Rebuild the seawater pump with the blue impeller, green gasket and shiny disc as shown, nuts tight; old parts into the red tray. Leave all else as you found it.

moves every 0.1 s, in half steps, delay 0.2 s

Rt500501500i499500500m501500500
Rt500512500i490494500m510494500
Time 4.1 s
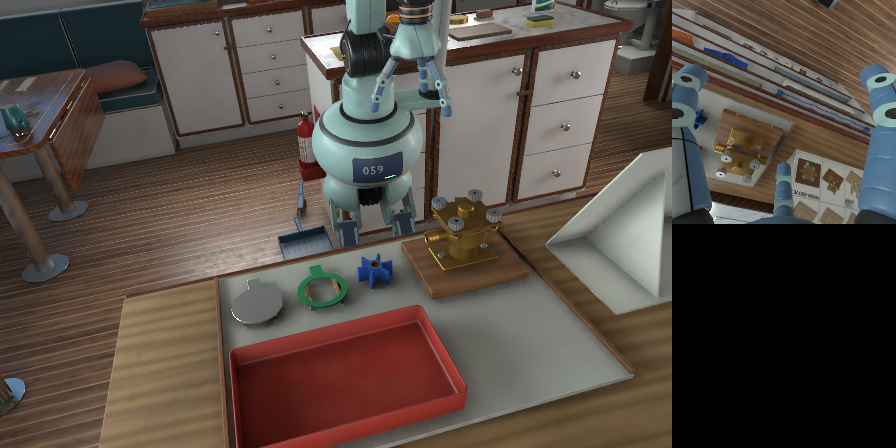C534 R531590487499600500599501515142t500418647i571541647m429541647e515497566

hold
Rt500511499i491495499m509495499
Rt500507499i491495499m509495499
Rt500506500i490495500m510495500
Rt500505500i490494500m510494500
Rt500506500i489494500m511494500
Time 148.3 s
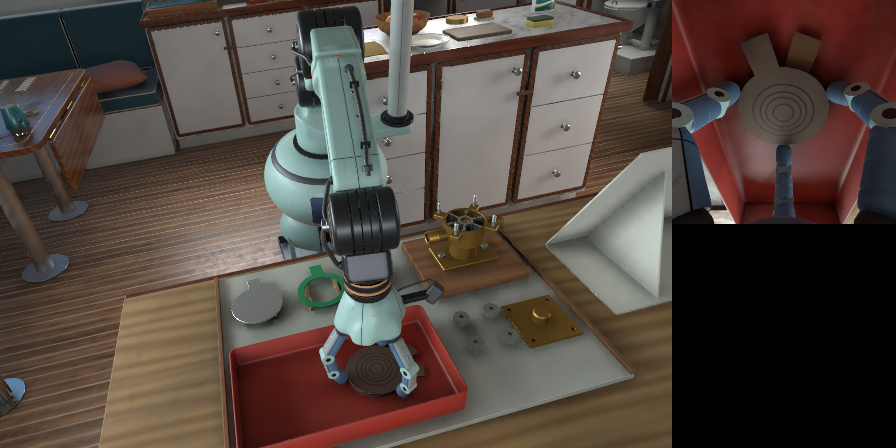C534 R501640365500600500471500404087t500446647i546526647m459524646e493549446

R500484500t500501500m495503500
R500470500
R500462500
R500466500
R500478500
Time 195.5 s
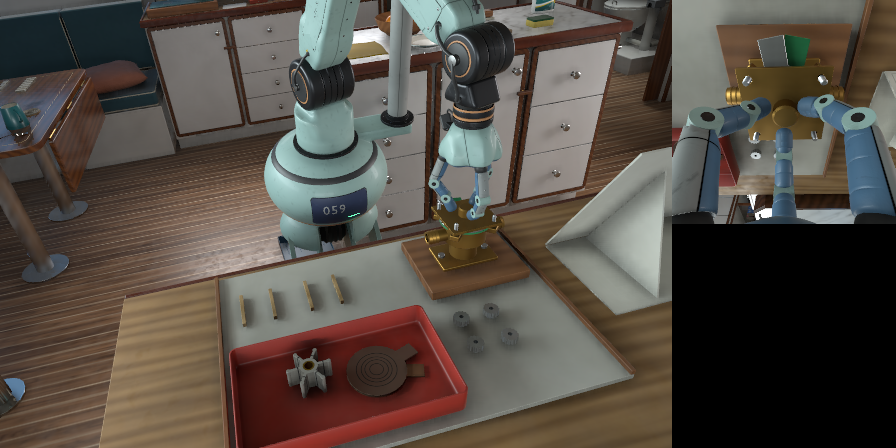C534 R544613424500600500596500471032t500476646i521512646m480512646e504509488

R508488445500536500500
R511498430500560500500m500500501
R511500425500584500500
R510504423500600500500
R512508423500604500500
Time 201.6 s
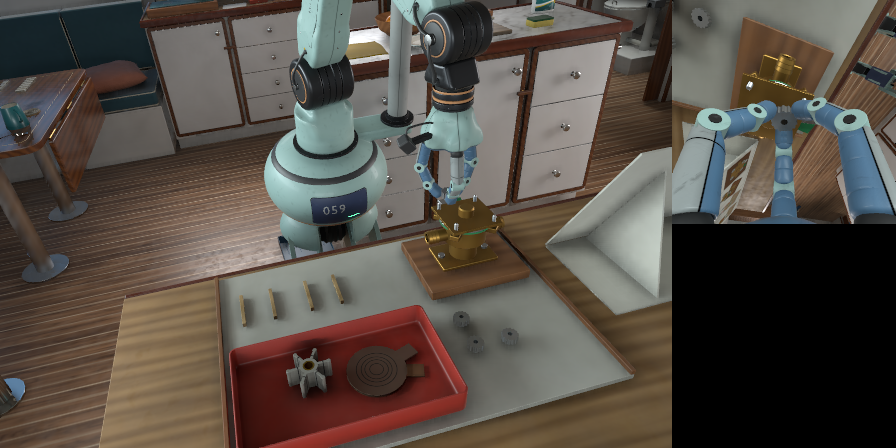C534 R536606426500600500491500600018t500484646i515508646m485508646e499505494

R499514503
R500506500
hold
hold
R498502496
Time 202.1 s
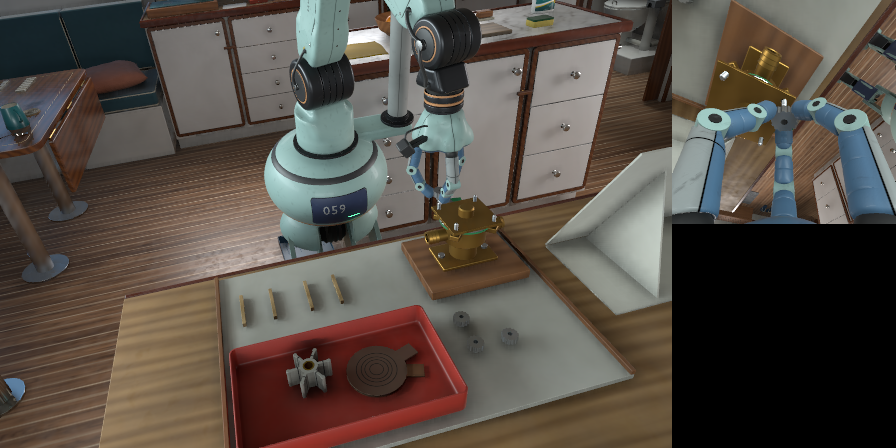C534 R534610430500600500479500598018t500484646i515508646m485508646e498504496

R496502493
R497504495
R499504498
R500508500i484493491
R500512500
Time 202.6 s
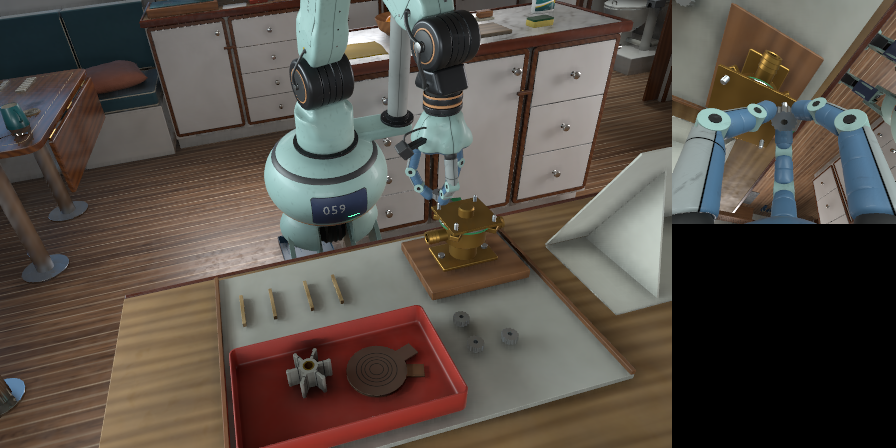C534 R534610430500600500479500598018t500484646i515508646m485508646e498504495

R500516500
R500514500500506500500
R498512501500532500500
R499506498500564500500
R499500498500592500500
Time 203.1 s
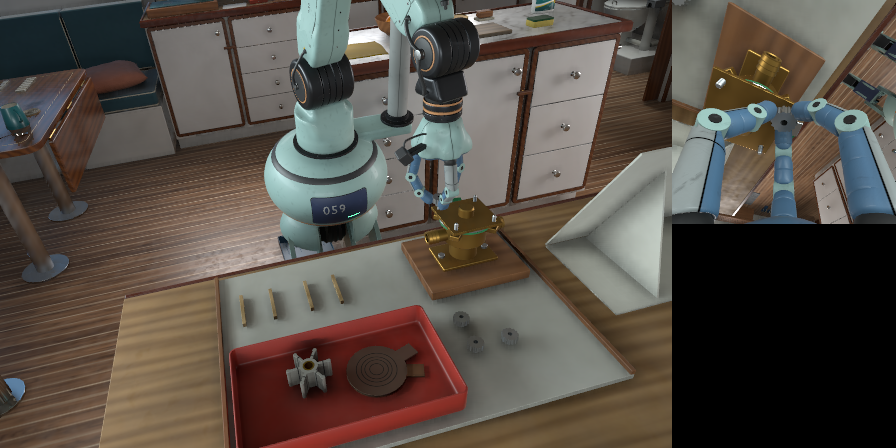C534 R534613430500600500481500598018t500484645i514509645m485508646e499505494

R499500498500608500500
R499500498500614500500
R499500498503616501500
R499500498503616501500i485492492m518489489
R501500497500616500500
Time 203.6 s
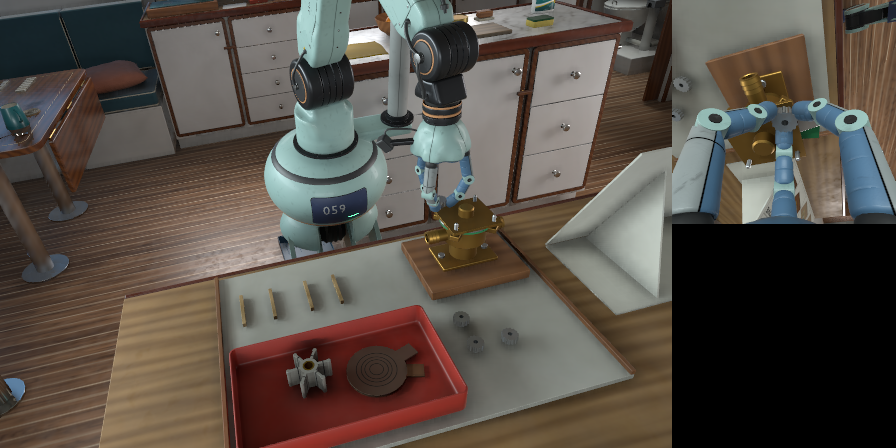C534 R534614430500600499560500580018t500484645i514509645m485509646e499505494

R501498497500616500500
R499498498500616500500i483493492
R499500498500616500500
R501500497500614500500
R500498496502616499500i482494491
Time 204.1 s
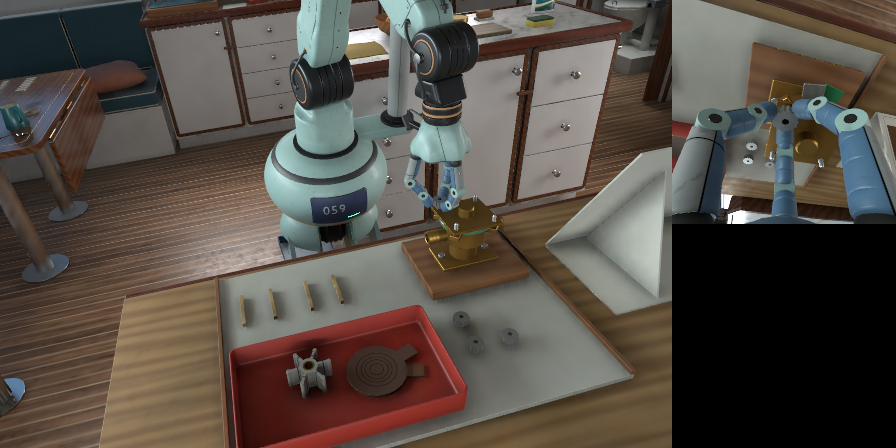C534 R534614430500600500599500485018t500484645i516509646m486510646e499505494

R500498496502616499500
R500500496501616502500
R498500496501616502500
R498498496500614500500
R498498496500614500500i481495491m516489490
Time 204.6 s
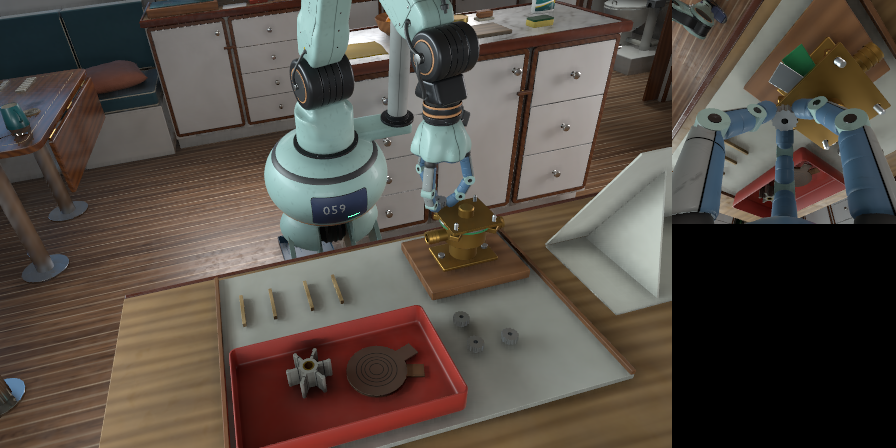C534 R534614430500600500535500406018t500483645i516508646m486509646e499505494

R498498496500616500500
R498498496500616500500
R498498496500614500500
R498498496500616500500
R496498497501616502500t500513494i483496492
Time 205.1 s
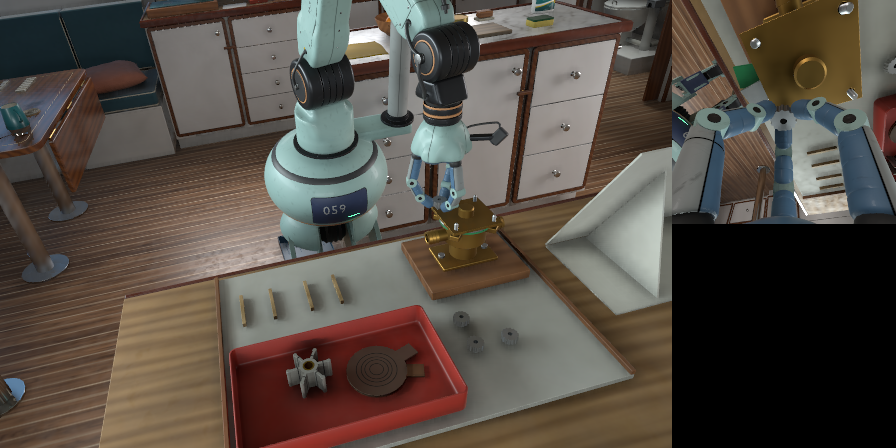C534 R534614430500600500435500424018t500483646i515508646m486508646e499505494

R497498499501616502500
R499498498500614500500
R499498498500614500500
R497498499500600500500
R497498499501582502500i485494492m518491490
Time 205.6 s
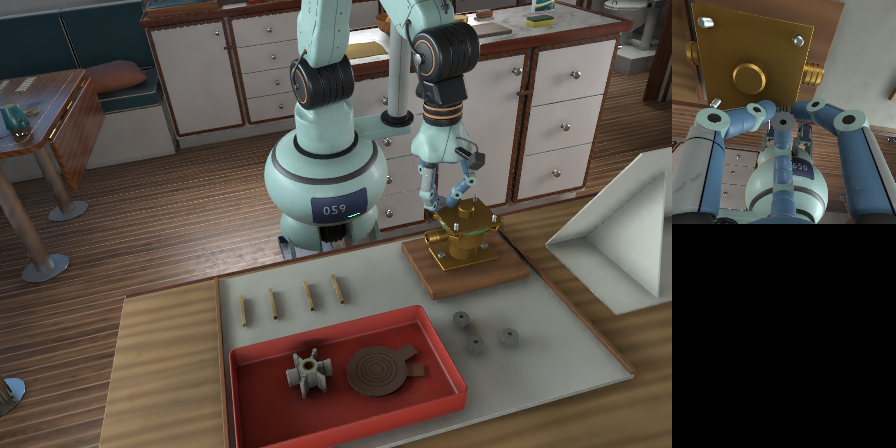C534 R534614430500600500402500522018t500483646i513509646m484507646e499505494

R499498498501548502500
R499498498500516500500
hold
hold
R499498498498498501500t500506497i493497496m510495495
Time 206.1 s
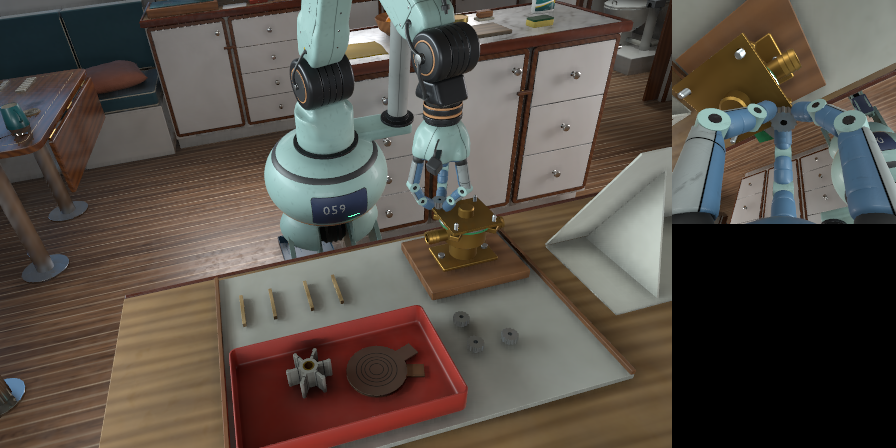C534 R534614430500600500432500573018t500484645i513509646m484508646e499505494

R499498498498490501500t500499500i499500500m501500500
R500496500500462500500t500498500i502501500m498501500
R500494500500432500500t500496500i504502500m497502500
R500492500500410500500t500496500m497503500
R498492501500394500500
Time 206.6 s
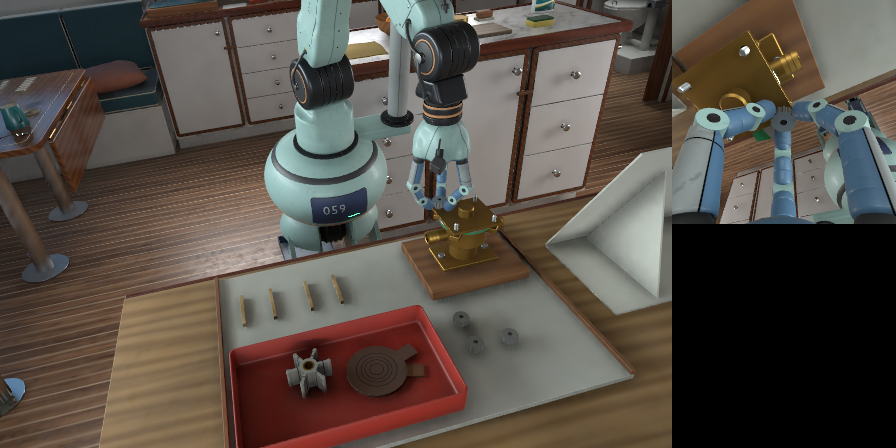C534 R534614430500600500423500564021t500482646i514510646m482508647e499505494

R500494500499388498500i503501500
R500496500499384498500t500499500
R500498500500386500500t500499501i503501501m500501500
R501500502500384500500t500498501
R501500502500386500500i502500501
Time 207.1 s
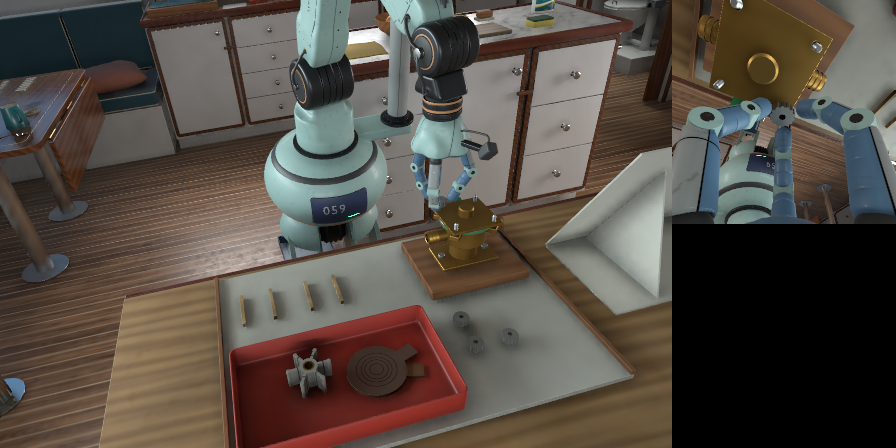C534 R534612430500600500403500474029t500478646i518512646m479511647e499504495

R500500500499386498500
R500500500499386498500
R500500500500386500500
R500500500498386501500
R502500499500386500500
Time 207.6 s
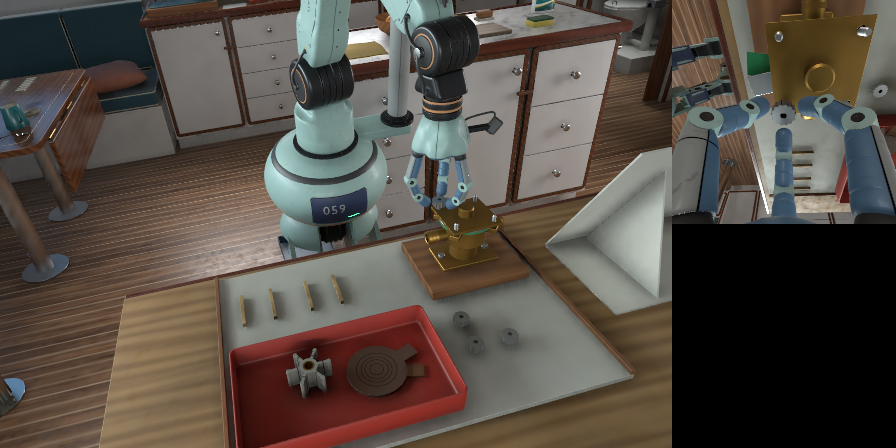C534 R534612430501600500477500403032t500476647i521512647m479512647e498504495

R500500500500386500500
R500500500499384498500
R500500500499386498500
R500500500498388501500
R500500500498386501500
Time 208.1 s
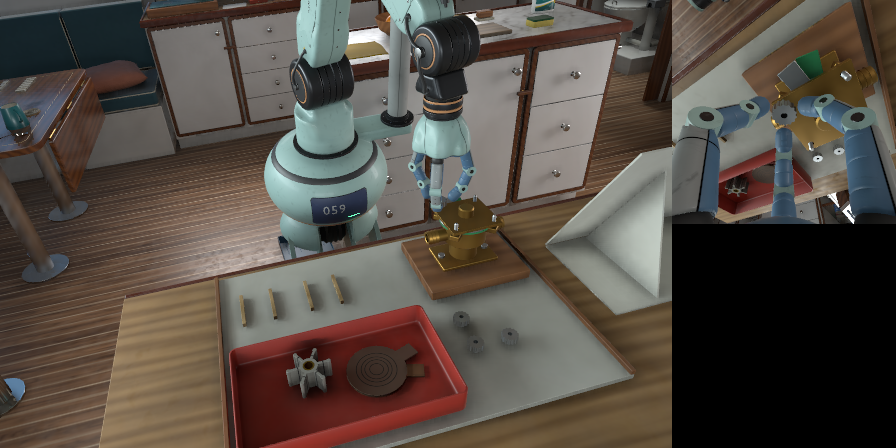C534 R534612430500600500575500434032t500476647i521512647m479512647e499504495

R500500500500386500500
R500500500500388500500
R500500500500386500500
R500500500500384500500
R500502500499384498500
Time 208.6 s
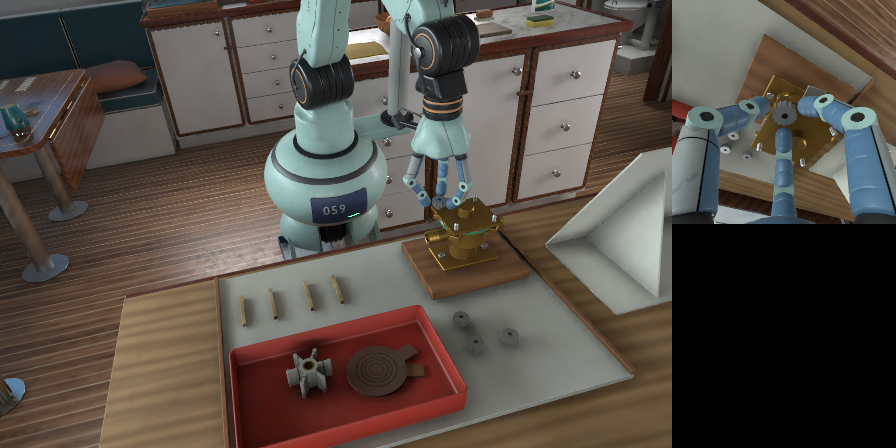C534 R534612430500600500595500532032t500476647i521512647m479512647e499504495

R500504500497386499500
R500506500497388499500
R500506500500400500500
R500506500500418500500
R500504500500452500500
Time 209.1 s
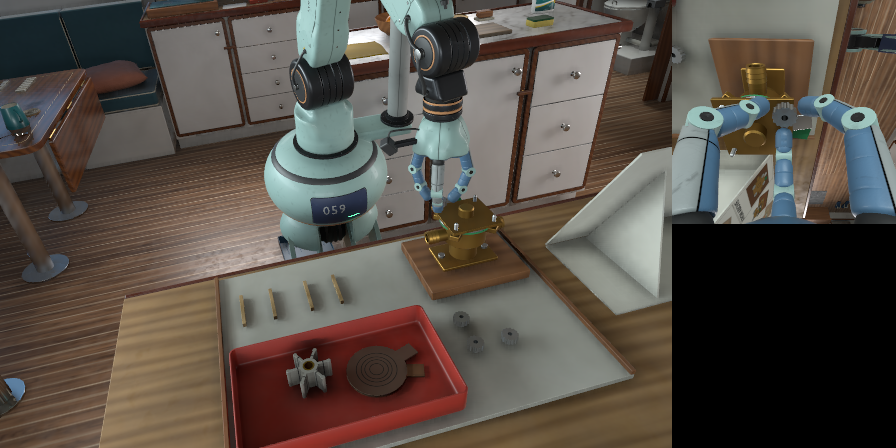C534 R534612430500600500517500599032t500476647i521512647m479512647e499504495

hold
hold
hold
Rt500511500i491495500m505497500
R500500500500502500500
R500500500500504500500t500506500i495497500m505497500
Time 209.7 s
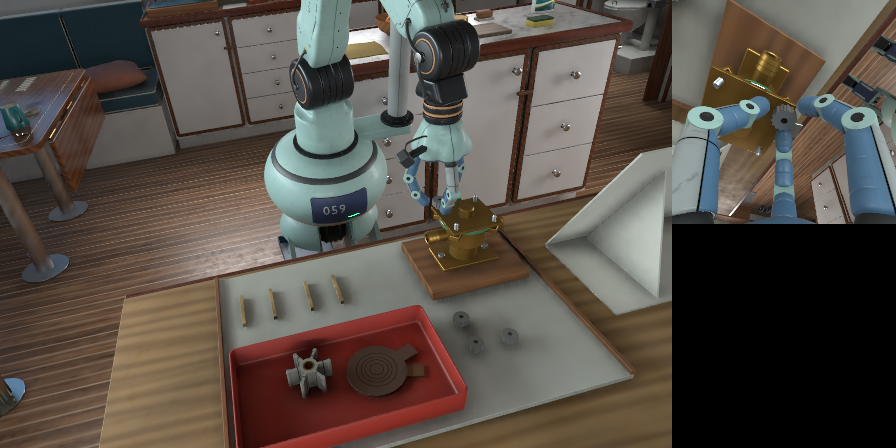C534 R534613430500600500478500598032t500476647i521512647m479512647e499505494

R500500500500506500500t500500499m506497499
R500500500500512500500t500506497i494496497m506497497
R500500500500522500500t500512495i487492493m512493494
R500500500500544500500t500514495i485492492m513492493
R498500501500568500500t500512495m512492493
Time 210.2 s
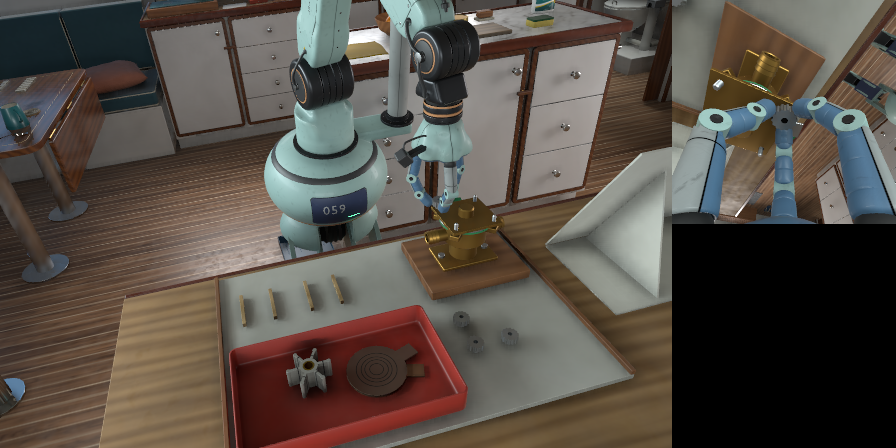C534 R534613430500600500483500599020t500482647i516509647m484509647e499505494

R498500501500590500500i485492492
R500500500501604502500t500513494i483491491m514491492
R500500500501612502500t500515493i482490490m515490491
R500500500500614500500t500516492i480489488m517489489
R500500500500612500500t500515492m516489490
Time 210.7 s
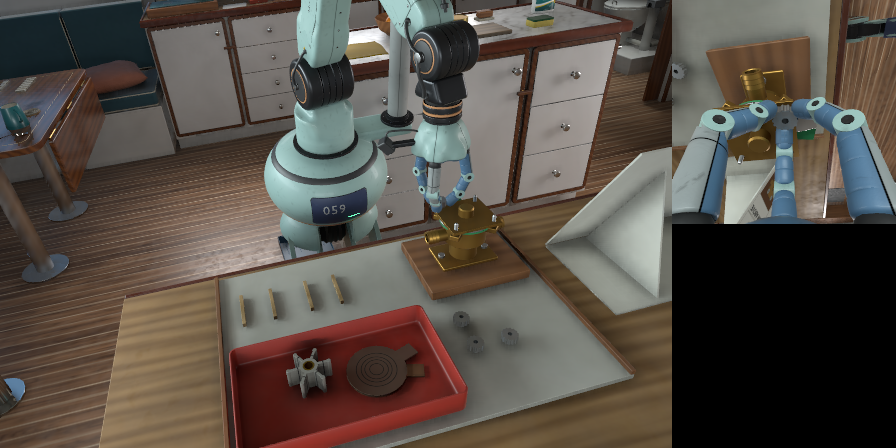C534 R534613430500600500549500587018t500484647i515508647m485509647e499505494

R500500500502612499500
R502500499502612499500
R502498499500612500500
R502498499500612500500
R502500499500614500500
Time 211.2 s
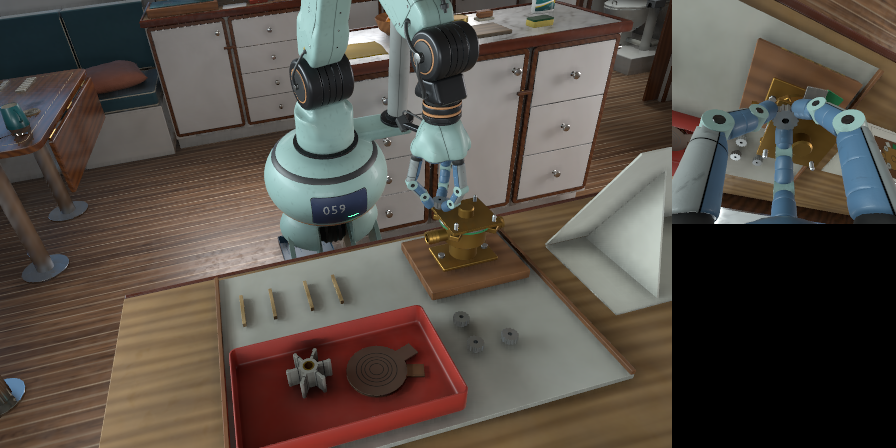C534 R534614430500600500600500500017t500485647i515508647m485509646e499505494

R501500497500612500500
R501500497500614500500
R501500497500612500500
R501500497500612500500
R501500497500612500500
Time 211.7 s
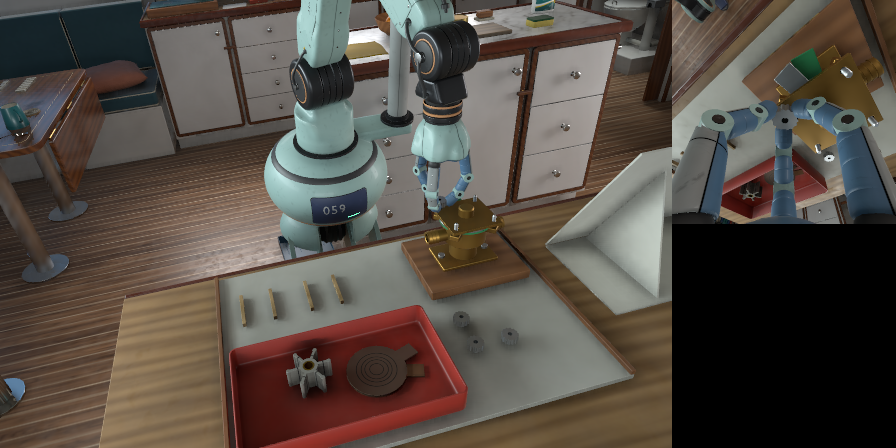C534 R534614430500600500549500413017t500484647i515508647m485508646e499505494

R501500497500612500500m516492491
R498500496500612500500
R498500496500614500500
R498500496500614500500
R498500496500612500500
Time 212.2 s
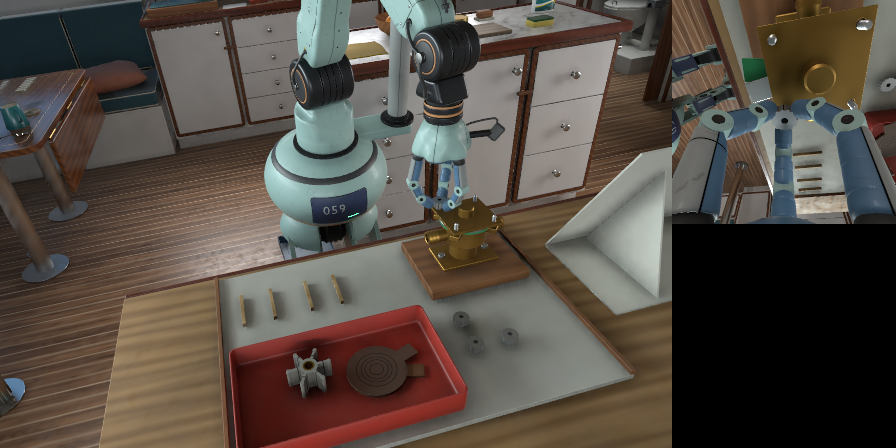C534 R534614430500600500449500414017t500484647i515508647m485508646e499505494

R499500498500612500500
R499500498500612500500
R499500498501612502500
R497500499501610502500
R497500499500598500500
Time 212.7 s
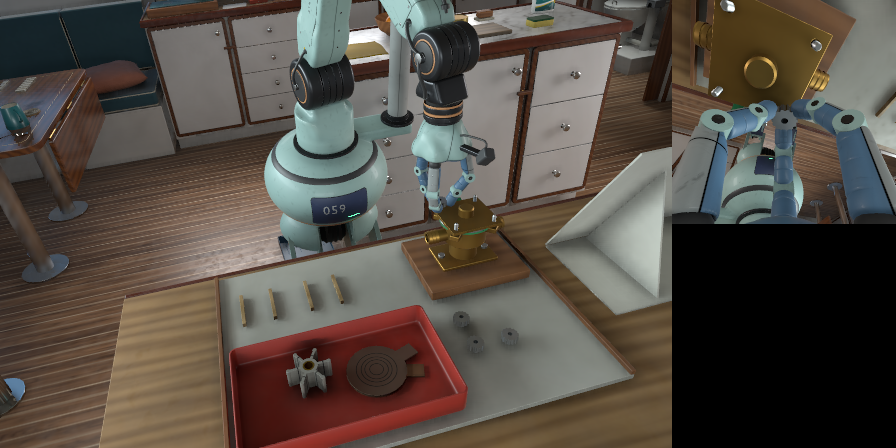C534 R534614430501600500400501502017t500484647i515508647m485508646e499505494

R497500499500582500500
R497500499500546500500
R497500499500516500500
hold
hold
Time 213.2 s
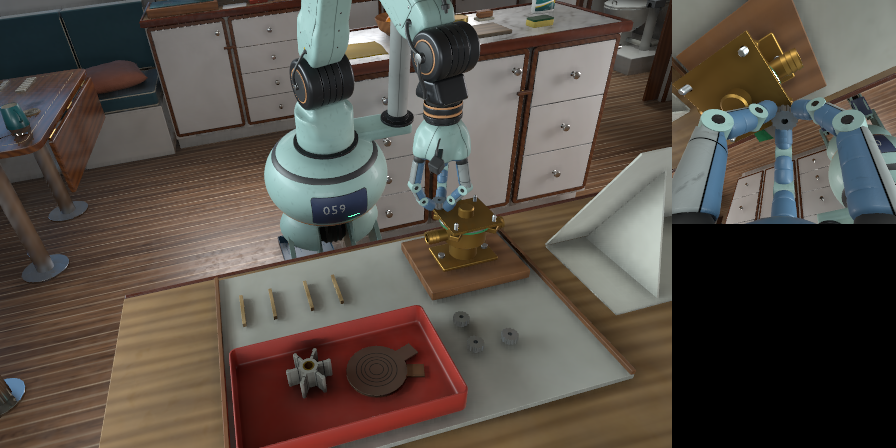C534 R534614430500600500431500572017t500484647i514508647m485508646e499505494

Rt501512495i486491492m513493494
R498498501500490500500t500504498i495497498m505498498
R498496501500462500500t500499500i501501500m499500500
R498494501500432500500t500497500i503502500m498502500
R500492500500408500500t500496500i504502500m496503500
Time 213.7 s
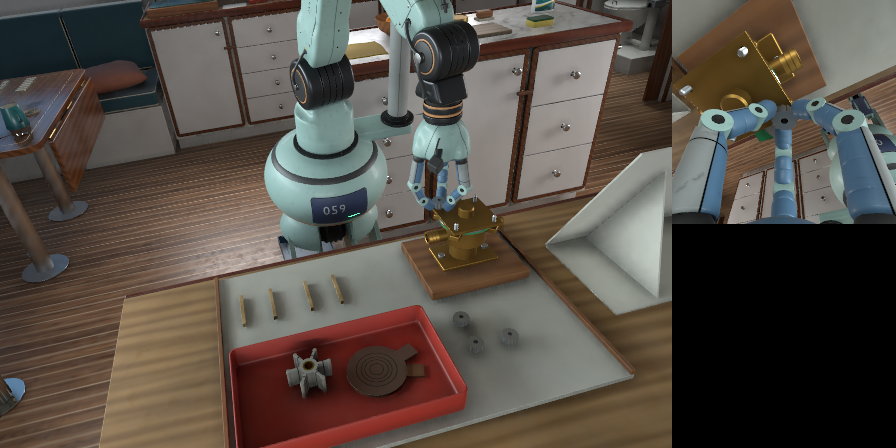C534 R534614430501600500427501569019t500483647i515509647m484508647e499505494

R500492500500392500500t500493499i506503499m495505499
R500494500500386500500m497503500
R500498500500388500500t500497500m499501500
R500500500499386498500i501501500
R500500500499388498500
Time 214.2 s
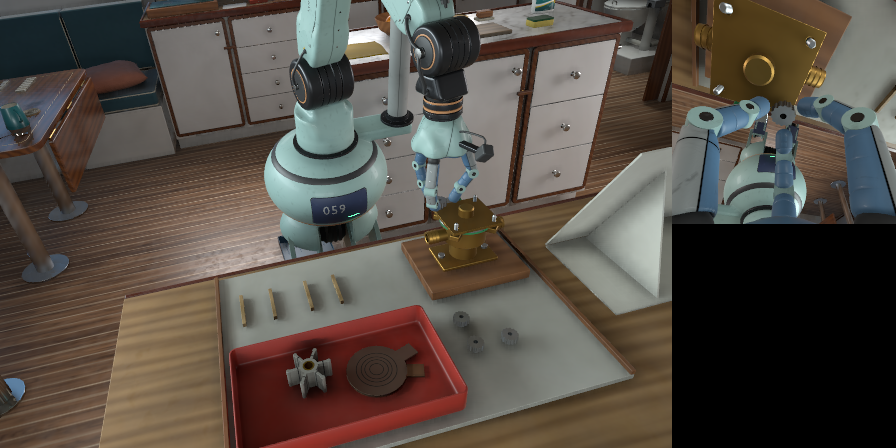C534 R534612430500600500401500483033t500475646i521512646m479512647e499504495

R500500500497386499500
R500500500498386501500
R500500500500384500500
R500500500500386500500
R499500498500386500500
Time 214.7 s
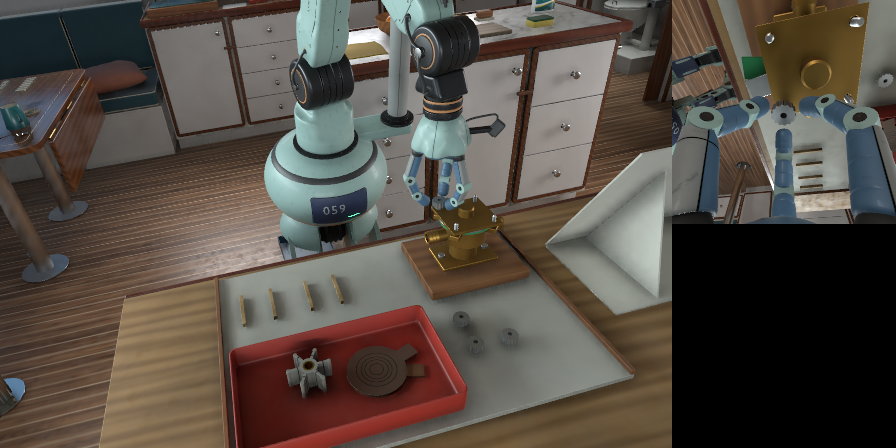C534 R534612430500600500467500406033t500476647i521513646m479512647e499504495

R500500500500386500500
R500500500500388500500
R500500500500386500500
R500500500499386498500
R500500500499386498500
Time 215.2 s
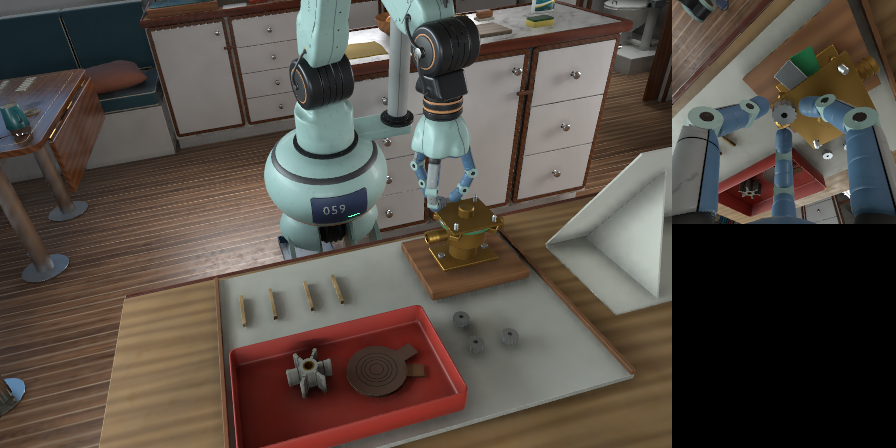C534 R534612430500600500567500425033t500476647i521513646m479512647e499504495

R500500500498386501500
R500500500498386501500
R500500500500386500500
R500500500500386500500
R500500500500386500500
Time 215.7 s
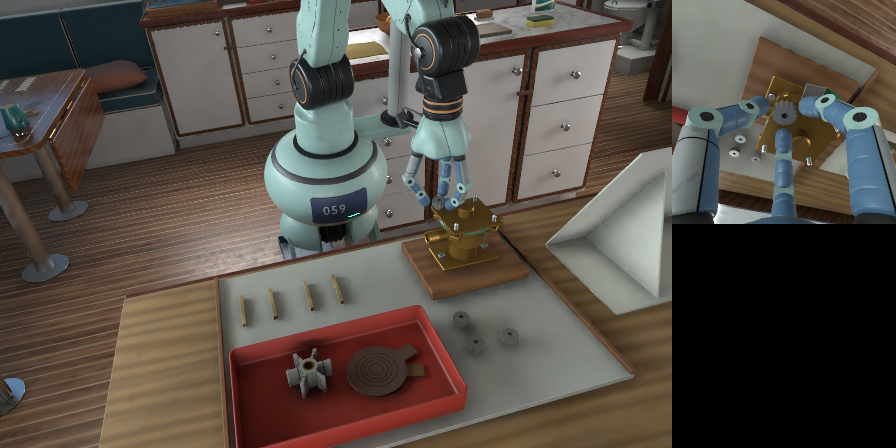C534 R534612430500600500597500523033t500476647i521513646m479512647e499504495

R500502500499384498500
R500506500499388498500
R500508500498390501500
R500506500498398501500
R500504500500418500500
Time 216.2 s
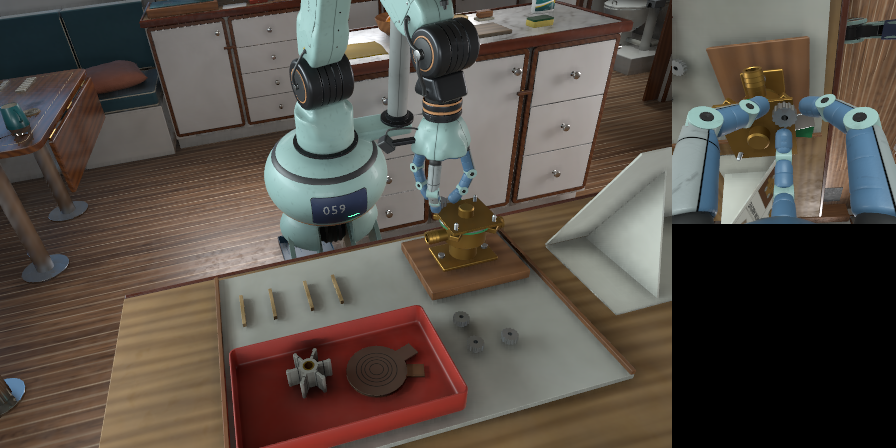C534 R534613430500600500527500596033t500476647i521513646m479512647e499505494

R500504500500454500500
R500502500499484498500
hold
hold
R500500500500502500500t500507500i496497501m505497500
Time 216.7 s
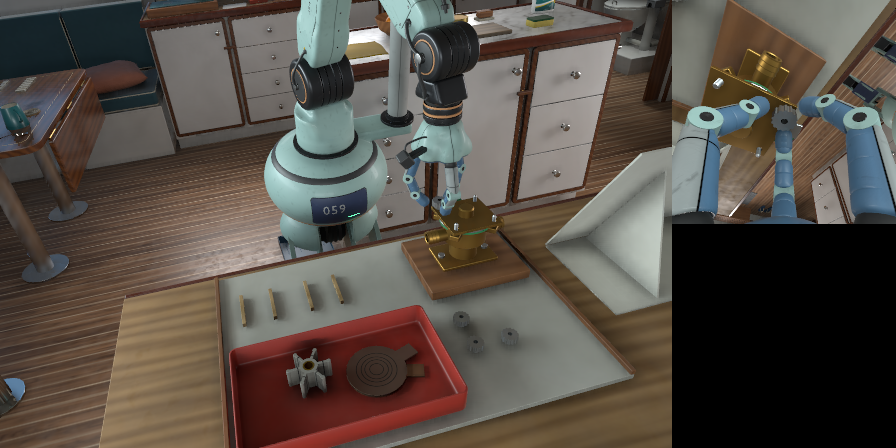C534 R534614430500600500478500597033t500476647i521513646m479512647e499505494

R500500500500504500500t500511500i491494501m510495500
Rt500506500i491494500m507496500
R500500500500504500500t500506500i494497500m501500500
R500500500501512502500t500505498i496498498m505497497
R500500500501522502500t500510495i490494494m512493493
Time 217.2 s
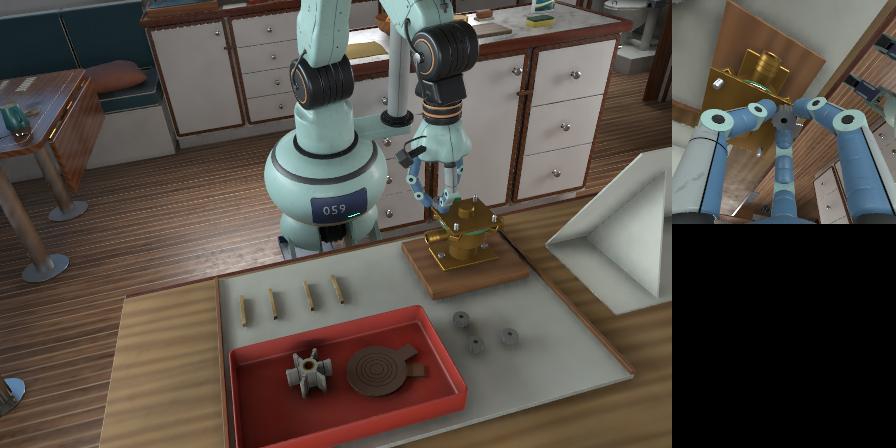C534 R534613430501600500480500598021t500482648i516509648m483510648e499505494

R500500500500544500500t500512494i487492492m516490492
R500500500500568500500m514490492
R500500500500592500500i486493493m513491493
R500500500500604500500t500512494i484493491m515490492
R500498500500610500500t500514493i482492490m516489491
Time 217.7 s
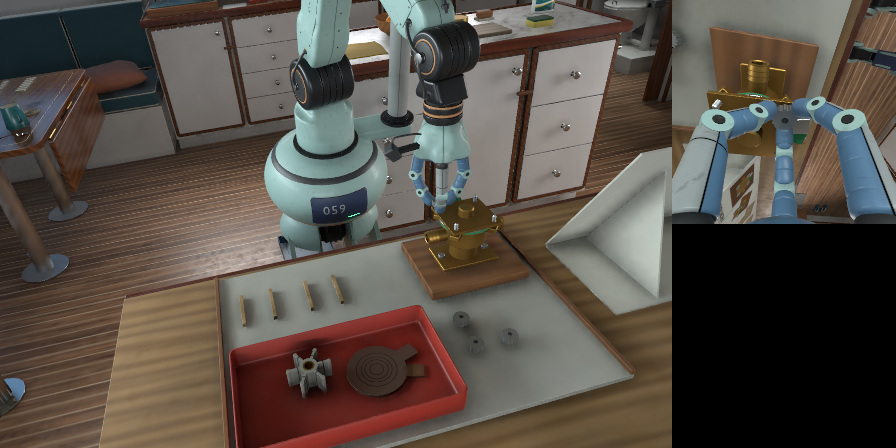C534 R534614430500600500521500598018t500484647i516508647m485509647e499505494

R500498500502612499500t500515493i481491489m518488490
R500500500502614499500
R500500500501614502500m517489490
R500498500501612502500
R500498500500614500500
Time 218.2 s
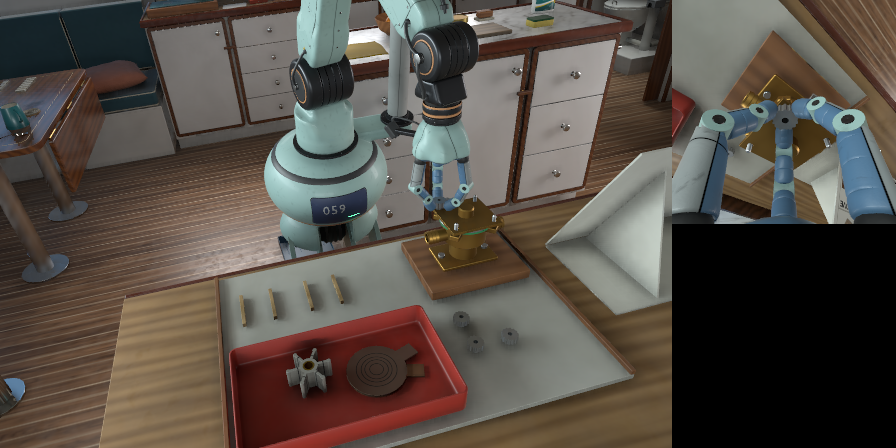C534 R534614430500600500595500532017t500484647i515508647m485509647e499505494

R500498500500612500500
R502498499502612499500
R502498499502614499500
R501498497500612500500
R501498497500612500500
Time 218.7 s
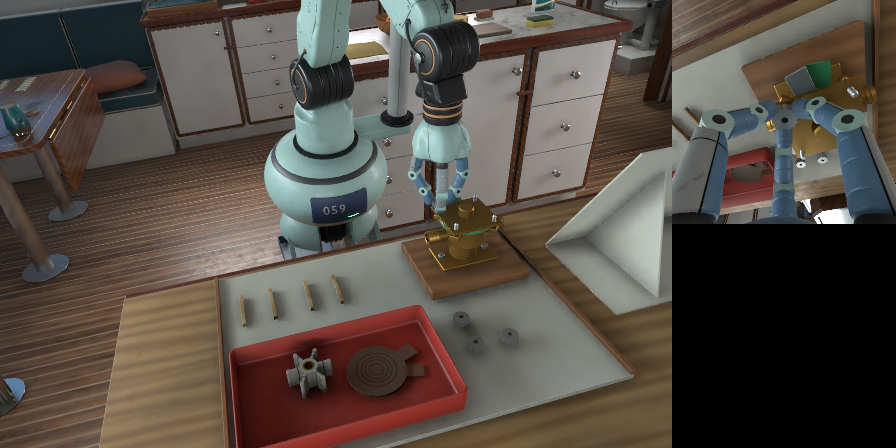C534 R534614430500600500574500433018t500484647i515508647m485508647e499505494

R501498497500614500500
R501498497500612500500
R501498497500612500500
R499498498500614500500
R499498498500614500500
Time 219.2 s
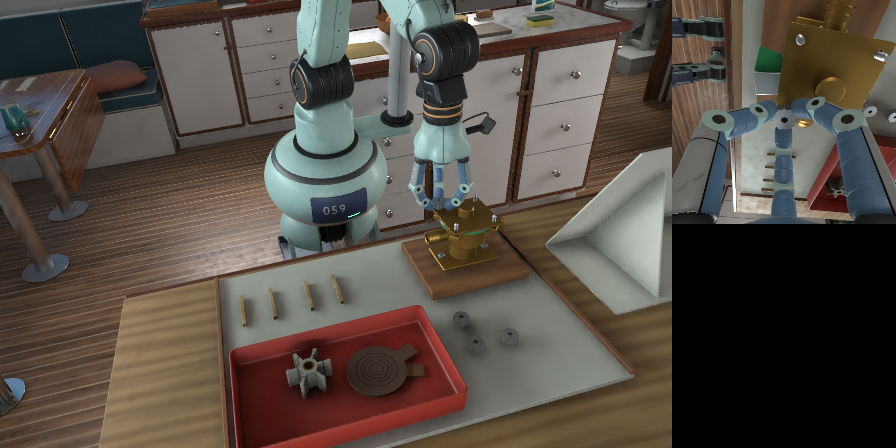C534 R534614430500600500479500402018t500484647i515508647m485508647e499505494

R499498498500612500500
R499498498500612500500
R499498498500612500500
R499498498500612500500
R499498498500612500500
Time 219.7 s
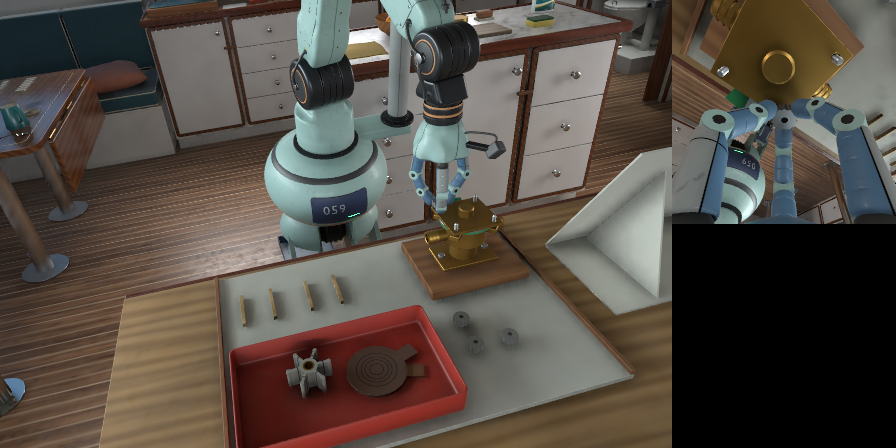C534 R534614430500600500408500461018t500484647i515508647m485508647e499505494

R499498498500610500500
R499498498500598500500
R497498499501580502500
R497498499501546502500
R497498499500516500500
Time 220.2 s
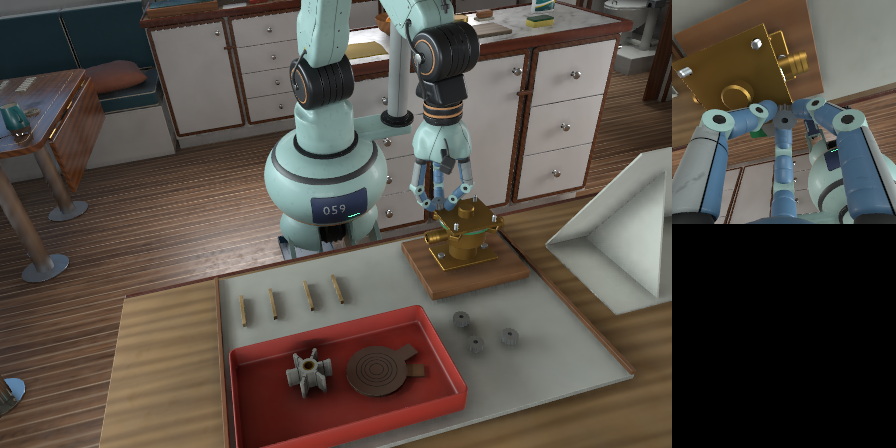C534 R534614430500600500422501563018t500484647i515508647m485508647e499505494

hold
hold
Rt500508496i490496495m509495495
Rt500501500i500500501m501500500
Rt500498500i502501500m498501500
R500496500t500496500i504502500m497502500
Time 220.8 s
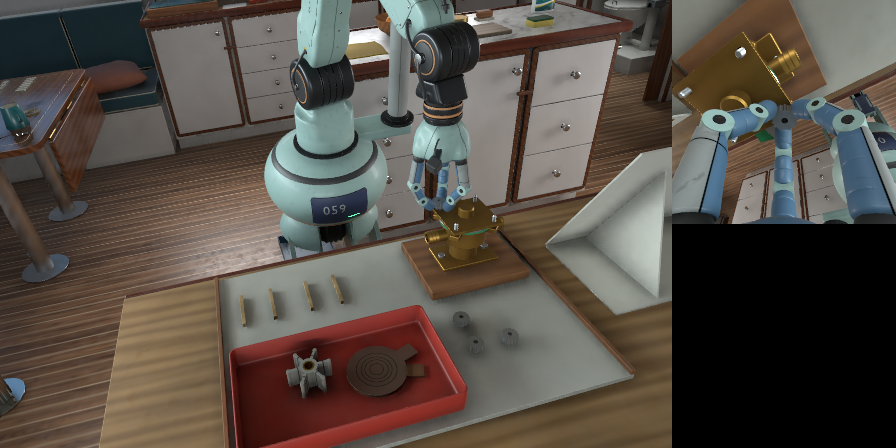C534 R534614430500600500432500573018t500484647i515508647m484508647e499505494

R500488500t500490499i508505499m493504499
R499478498i507504499m493504499
R500470488500498500500t500495500i504503500m496503500
R502470474500494500500t500499500i501501500m499501500
R502482451500484500500m501500500
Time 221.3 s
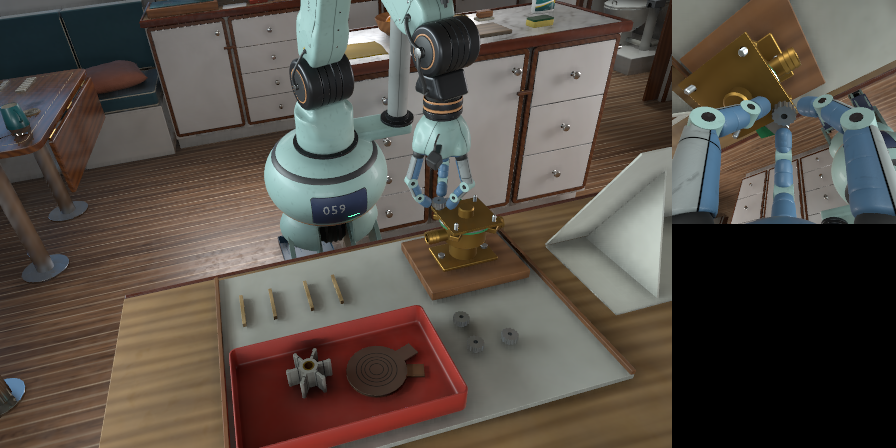C534 R534611430500600500432500573034t500475647i521512647m478512647e498504495

R504494429500468500500
R506500412500442500500
R506502403500420500500
R507504400498408501500
R507506400497404499500
